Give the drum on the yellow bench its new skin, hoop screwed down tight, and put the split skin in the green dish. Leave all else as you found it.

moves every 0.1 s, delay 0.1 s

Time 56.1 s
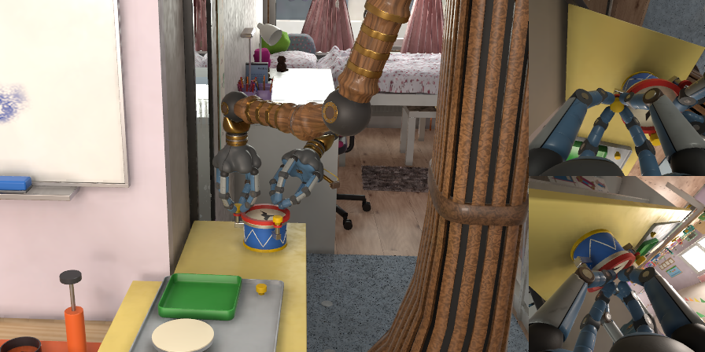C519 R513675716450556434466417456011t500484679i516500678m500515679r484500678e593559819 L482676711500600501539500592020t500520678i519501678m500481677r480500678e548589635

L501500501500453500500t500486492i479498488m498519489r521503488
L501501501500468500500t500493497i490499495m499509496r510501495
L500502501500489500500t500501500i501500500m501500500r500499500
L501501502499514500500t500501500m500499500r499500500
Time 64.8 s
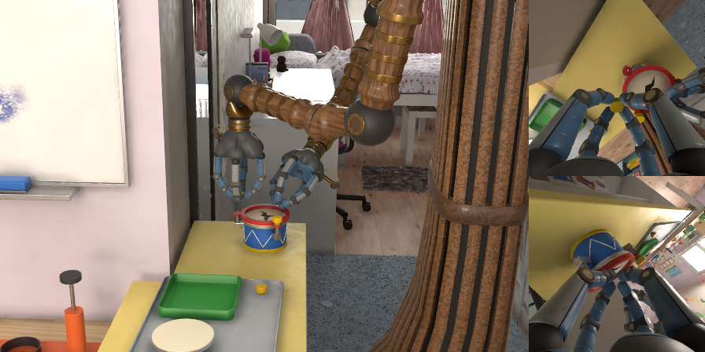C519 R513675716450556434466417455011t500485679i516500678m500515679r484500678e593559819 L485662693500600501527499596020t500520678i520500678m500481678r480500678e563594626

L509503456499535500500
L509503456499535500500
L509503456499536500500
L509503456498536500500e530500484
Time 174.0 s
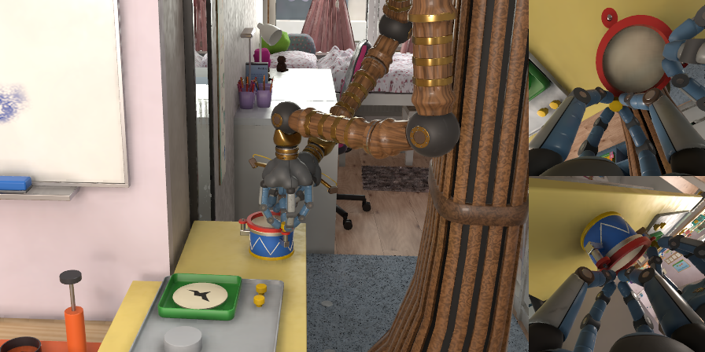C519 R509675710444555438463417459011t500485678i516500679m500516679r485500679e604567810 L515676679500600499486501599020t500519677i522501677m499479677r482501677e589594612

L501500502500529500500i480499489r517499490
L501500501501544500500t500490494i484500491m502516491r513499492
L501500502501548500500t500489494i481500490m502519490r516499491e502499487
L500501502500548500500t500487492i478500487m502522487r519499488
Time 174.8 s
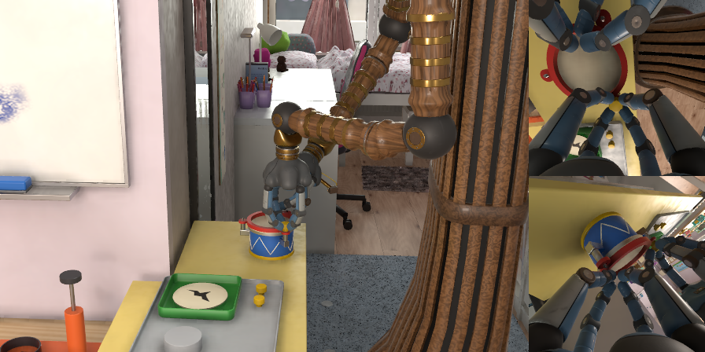C519 R509675710444556438463417459011t500485679i516500679m500516679r485500679e604567810 L515676679500600500592500540019t500518677i521500677m499480677r482501677e587594608

L500501503500548500500
L500501502500548500500
L501501502500547500500
L501501503500547500500
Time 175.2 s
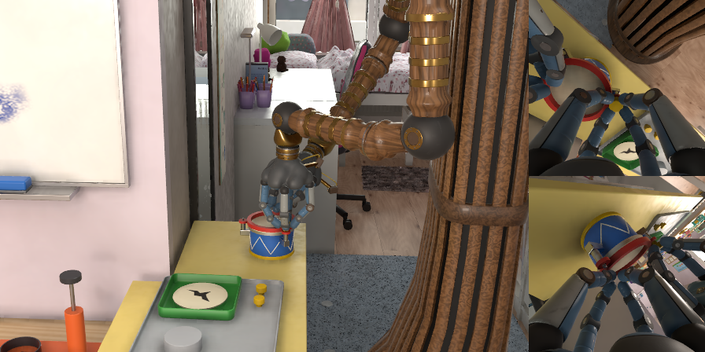C519 R509675710444556438463417459011t500485679i516500679m500516679r485500679e604567810 L515676679500600500595500469019t500518677i521500677m498480677r482501677e585594607

L500501503500548500500m504523487r520498488
L500501503500548500500e499499487
Rt500492503 L501501503500547500500
L501501502500548500500
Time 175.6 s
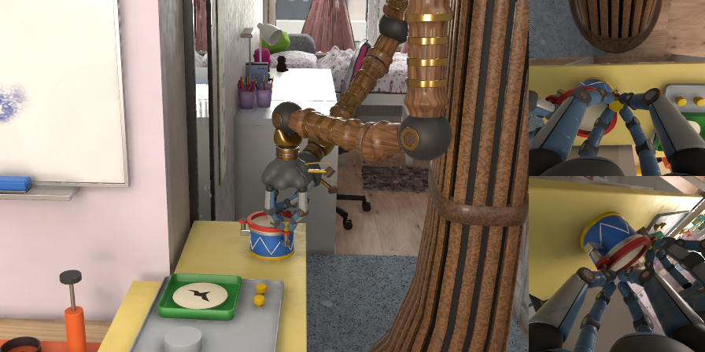C519 R509675710444556438463417459011t500485679i516500679m500516679r485500679e604567810 L515676679500600500550500414019t500519677i521501677m499480677r482501676e583594605

L501501502500549500500
L501501502500549500500
L501501502500549500500
Rt500493503 L501501502500550500500
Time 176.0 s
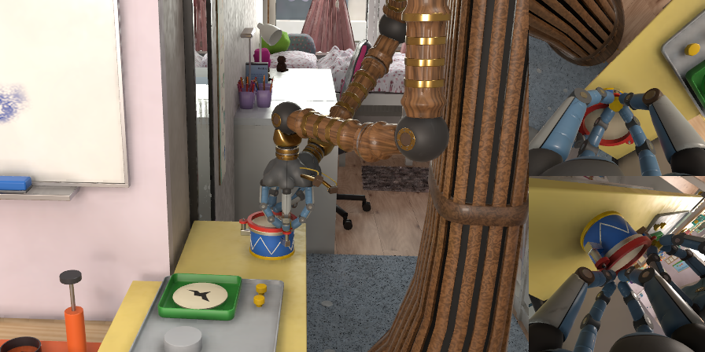C519 R509675710444555438463417459011t500485679i516500679m500516679r485500679e604567810 L515676679500600500478500402019t500519677i521501677m499480677r482501676e582594604

L501501501500550500500
L501500501500549500500e497498484
L501500501500549500500
L501501501500550500500
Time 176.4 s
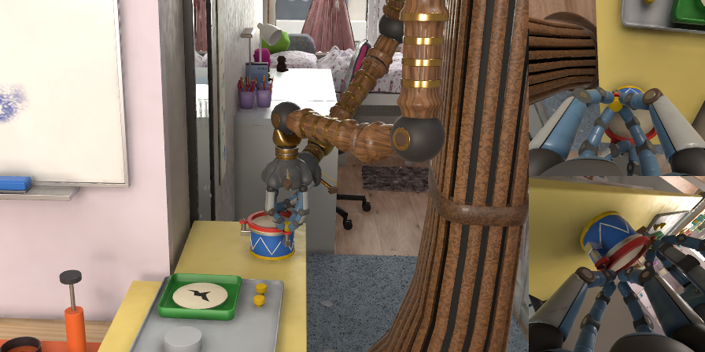C519 R509675710444555438463417459011t500485679i516500679m500516679r485500679e604567810 L515676680501600500417501445019t500519677i521501677m499480678r482501676e579594602

L501501500500550500500
L501500500500549501500
L501500500500539501500t500492496i487500493m502513493r511499494
L500500500500518500500t500499500i499500500m500501500r501500500
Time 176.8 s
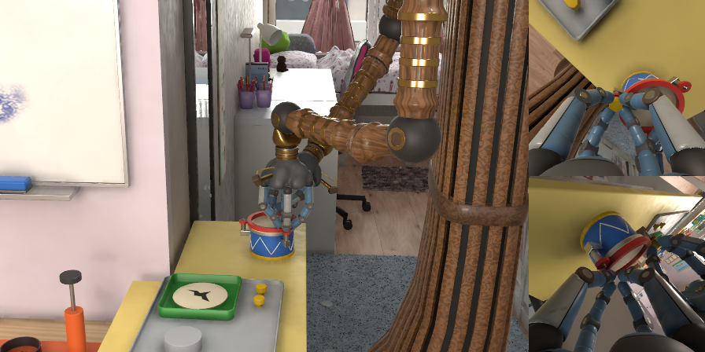C519 R509675710444555438463417459011t500485679i516500679m500516679r485500679e604567810 L515676680500600500401500511020t500519677i521501677m499480678r482501677e577594601

L500500500500493500500t500501500i501500500m500499500r499500500
L501501500500470500500t500501500i501500500m500499500r499500500
L501501500500455500500t500502499i502500499m500498499r498500499
L501501501500450500500t500502499i502499499m500498499r498500499
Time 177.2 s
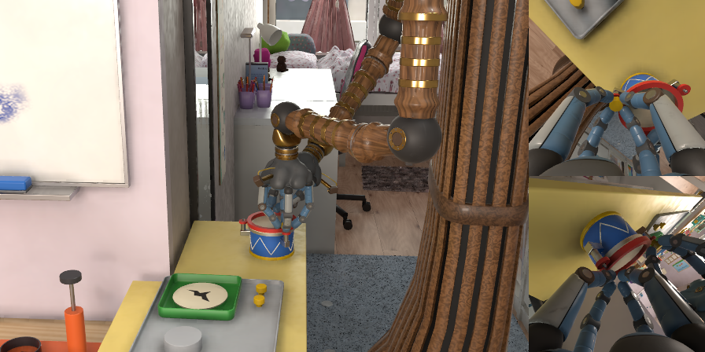C519 R509675710444555438463417459011t500485679i516500679m500516679r485500679e604567810 L515676679500600500403500475024t500521678i523501678m499477678r479501677e578594602

L501501501500450500500t500507500i506499500m500493500r493500500
L501501501500451500500t500507501i505499501r492500501e507498492
L500501501500451500500m501495501r493499502
L501501501499451500500i502500501
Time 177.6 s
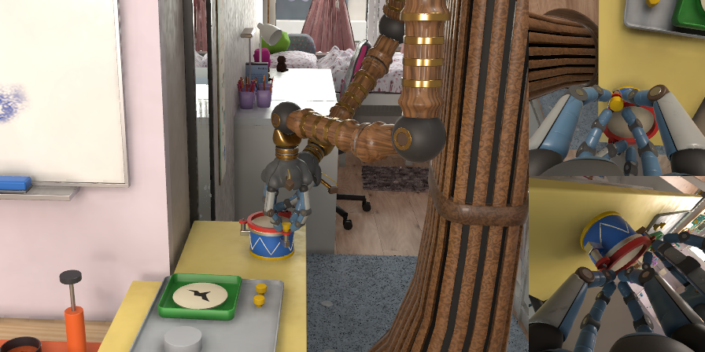C519 R509675710444555438463417459011t500485679i516500679m500516679r485500679e604567810 L515676679500600501447501415038t500528678i528500678m499471678r472501678e580594603

L501501501499451500500
L501501502500451500500
L501501501500450500500t500501500
L501501501500450500500
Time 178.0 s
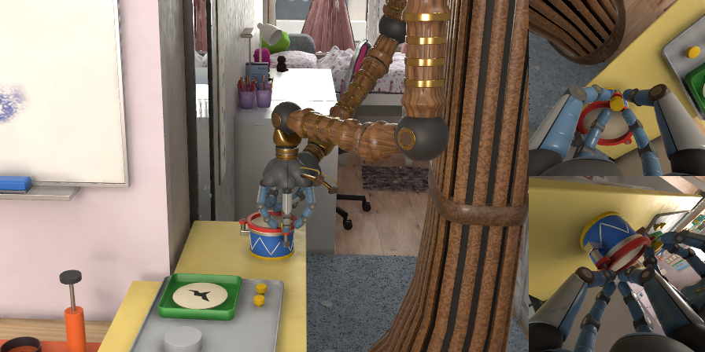C519 R509675710444555438463417459011t500485679i516500679m500516679r485500679e604567810 L515676679500600500520500402039t500529678i529500679m500471678r471500678e583594605

L501501501500451500500
L501501501500451500500
L501501501500451500500
L501501502500451500500e508499494
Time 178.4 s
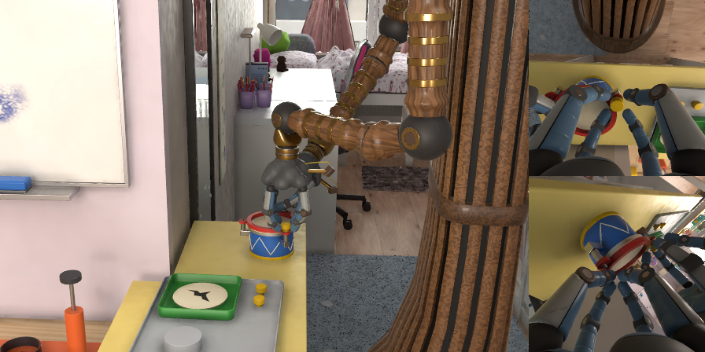C519 R509675710444555438463417459011t500485679i516500679m500516679r485500679e604567810 L515676679500600500582500442039t500530678i529500679m500471678r471500678e585594607

L501501502500451500500
L500501501500451500500
L500501500500451500500
L501501501500451500500
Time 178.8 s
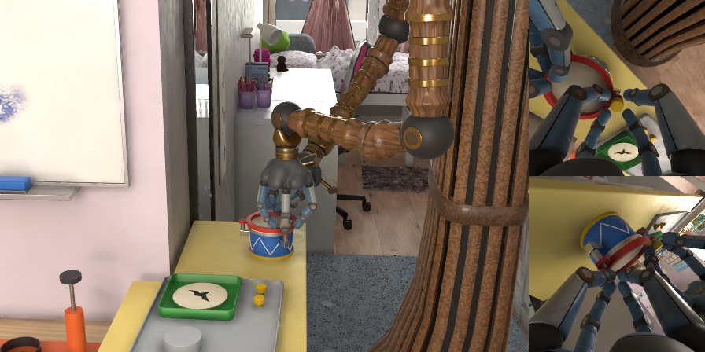C519 R509675710444555438463417459011t500485679i516500679m500516679r485500679e604567810 L515676679500600500599500514039t500530678i529500679m500471678r471500678e586594608

L501501502500451500500
L501501502500451500500
L501501501500451501500
L501501501500450501500
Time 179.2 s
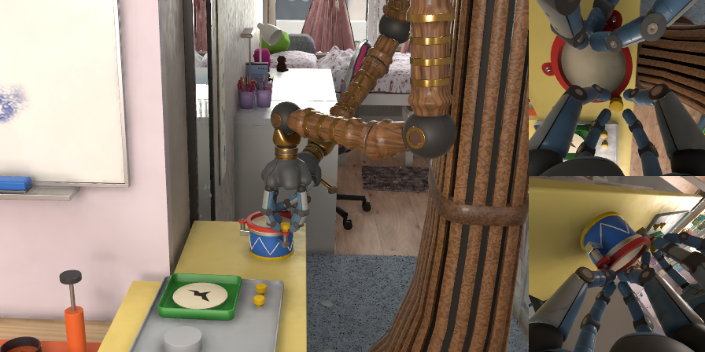C519 R509675710444555438463417459011t500485679i516500679m500516679r485500679e604567810 L515676679500600500563500578039t500530678i529500679m500471678r471500678e588594610

Rt500492503 L501500501500450500500t500497500i497500500m500503500r503500500e509499496
L501501501500451500500t500491500i491500500m500508500r509500500
L501501501500455500500t500499499i498500499m500502499r502500499
L501501501500472500500t500493497i489500495m500511495r511500495
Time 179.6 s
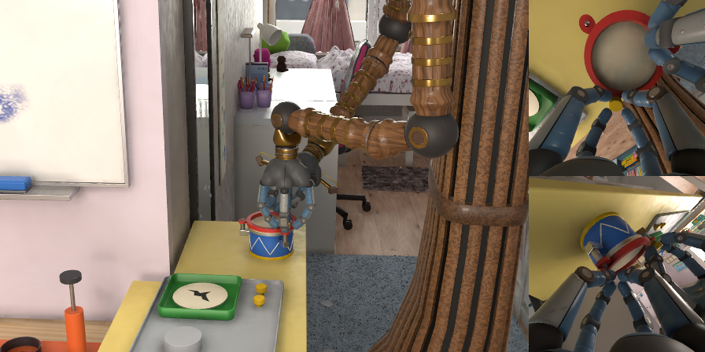C519 R509675710444555438463417459012t500484678i516500679m500516679r485500679e604567810 L515676679500600500494500600029t500524678i524500679m500476678r476500679e589594611

L501501502500490500500t500497500i497500500m500503500r503500500
Rt500493504 Lt500498502i501500502m500501502r501500502
Lt500499502i505500502m500494502r494500502
L501501501500504500500i498500499m500501499r501500499
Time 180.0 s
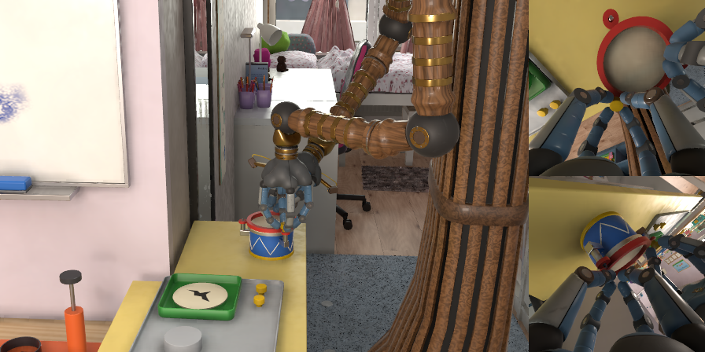C519 R509675710444555438463417459012t500484679i516500679m500516679r485500679e604567810 L515676679500600500485500599026t500522679i524500679m500477679r477500679e589594612

L501501501500522500500t500492496i486500494m500513494r513500494
L501501501500540500500t500486491i476500487m500523488r523500488
Rt500493503 L501501501500548500500t500484490i475500485m500525486r524500486
L501501502500548500500i476500486m501523487
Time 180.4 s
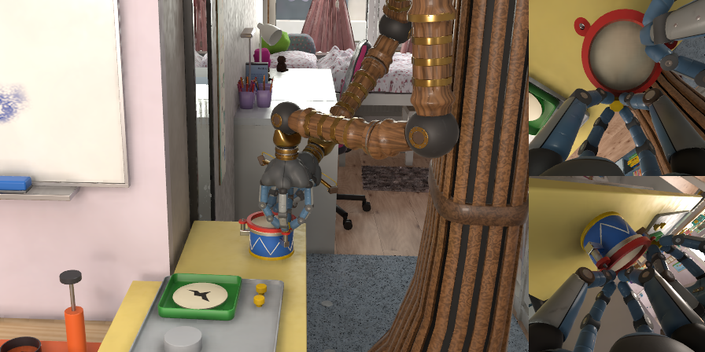C519 R509675710444555438463417459011t500485679i516500679m500516679r485500679e604567810 L515676679500600500535500594020t500519677i520500677m499480677r481501677e588594611

L501500502500547500500
L501500502500548500500
L500501501500548500500
L501501501500547500500e501499487
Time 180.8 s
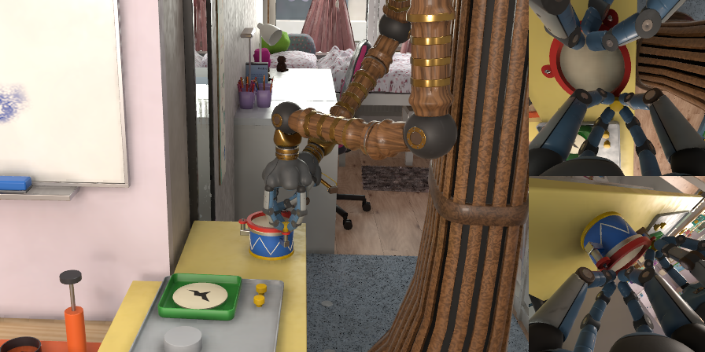C519 R509675710444555438463417459011t500485679i516500679m500516679r485500679e604567810 L515676679500600500589500546020t500519677i520500677m499480677r481501677e587594609

L501501502500547500500
L501500502500548500500
L500500502500547500500
L500501501500547500500i477501487m503522487r523498487
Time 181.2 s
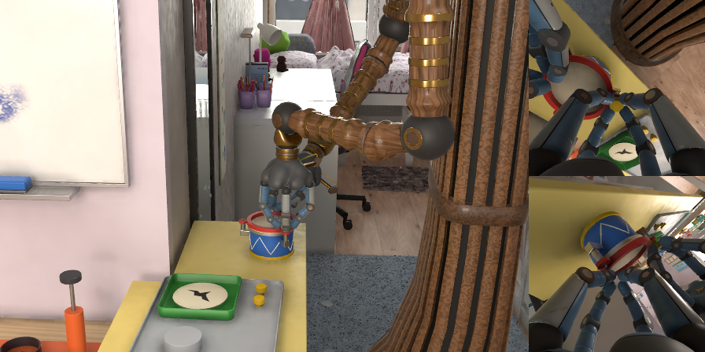C519 R509675710444556438463417459011t500485679i516500679m500516679r485500679e604567810 L515676679499600500597501476020t500519677i520500677m499480677r481501677e585594607

L501501502500548499500
L501501502500547500500
L501501502500547500500
L501501502500548500500
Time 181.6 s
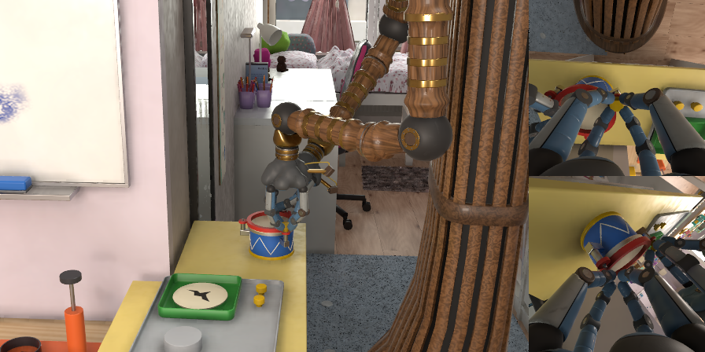C519 R509675710444556438463417459011t500485679i516500679m500516679r485500679e604567810 L515676679500600500557500418020t500519677i520501678m500480677r481501677e584594606

L501501502500548500500
L501501501500549500500e498498486
L501501501500550500500i476500486
L501501501500550500500
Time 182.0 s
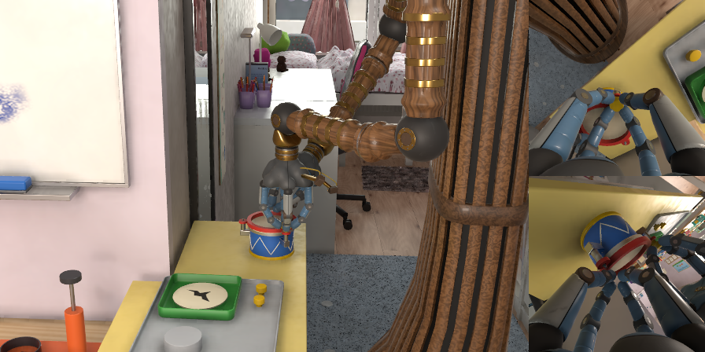C519 R509675710444555438463417459011t500485679i516500679m500516679r485500679e604567810 L515676679500600501485501401020t500519677i520501678m500480677r481501677e581594604

L501501501500549500500
L501501501500549501500
L501501501500550501500
L501501501499550500500
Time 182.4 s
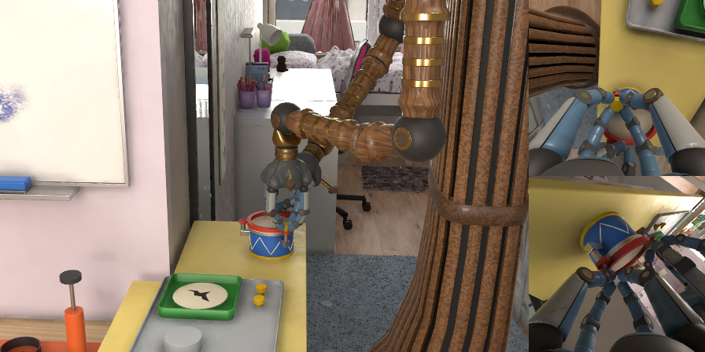C519 R509675710444555438463417459011t500485679i516500679m500516679r485500679e604567810 L515676679500600501421501439020t500519677i520501678m500480677r481501677e580594603

L501501501499549500500t500486492i476501485
L501501501500549500500e496497482
L501501501501550500500
L501501501500550500500
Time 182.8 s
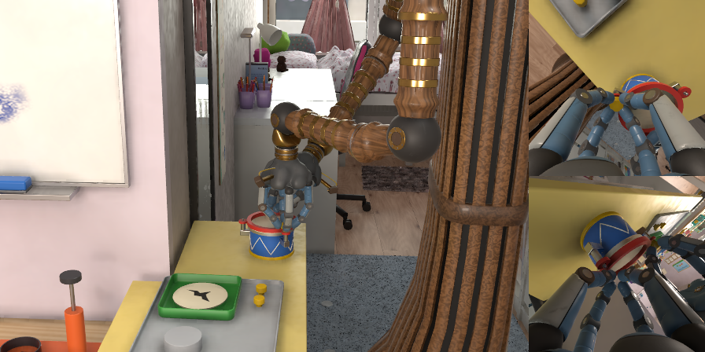C519 R509675710444555438463417459011t500485679i516500679m500516679r485500679e604567810 L515676679501600500400501510020t500519677i520501678m500480677r481501677e577594601

L501501501500548501500
L501501501500532500500
L501501501500513500500m504522487r523497486
hold
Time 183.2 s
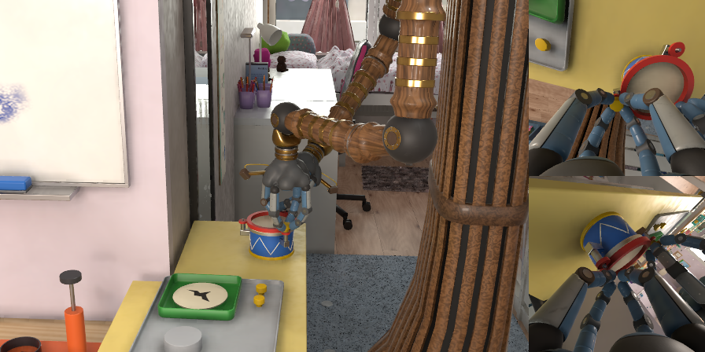C519 R509675710444555438463417459011t500485679i516500679m500516679r485500679e604567810 L515676679500600500416500555020t500519677i520499677m498480677r481502677e575593600

Li477504486m506522487r523495486
Lt500488493i480504488m504519489r520496488
L501500501500499500500t500495498i491501496m502508496r509498496
L501499501500497500500t500501500i500499500m499500500r500501500
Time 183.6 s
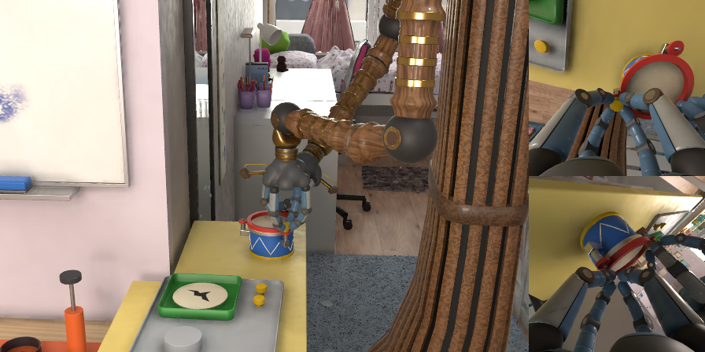C519 R509675710444555438463417459011t500485679i516500679m500516679r485500679e604567810 L515676679500600500416500554020t500520678i520500678m498480677r481502677e575593600

L501493501500497500500i501500500m500499500r499500500
L501486501t500501499i501500499m500498499r499500499
L500479499500494500500t500502499i502500499m500498499r498500499
L499476494500487500500t500507501i507500501m501492501r492499501
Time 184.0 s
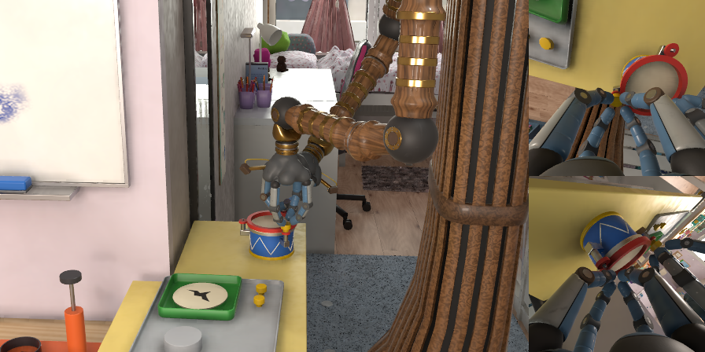C519 R509675710444555438463417459011t500485679i516500679m500516679r485500679e604567810 L515670679500600500413500549024t500522677i521500677m498478677r479502677e576593599

L495480482499472500500t500509501i509500501m501492501r491498501
L492489468499455500500t500507501m501493502r492498501
L490501460500447499500i505500501
L489510458500445499500m501497501e521494476
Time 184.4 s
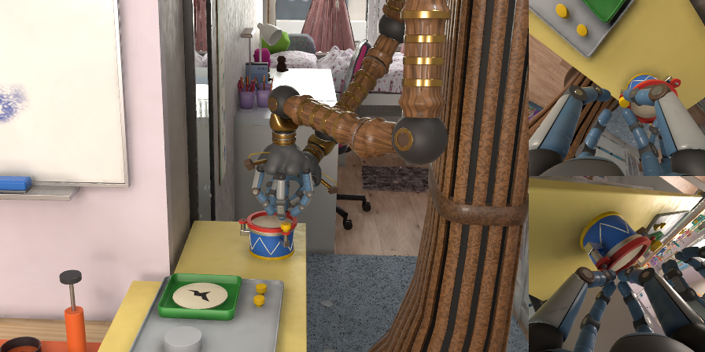C519 R509675710444555438463417459011t500485679i516500679m500516679r485500679e604567810 L511665666500600501400500491040t500530678i530500678m499470678r470500678e581592593

L489514458499445500500
L489515458499446500500
Rt500493503 L489515459500446500500
L490515459499446500500
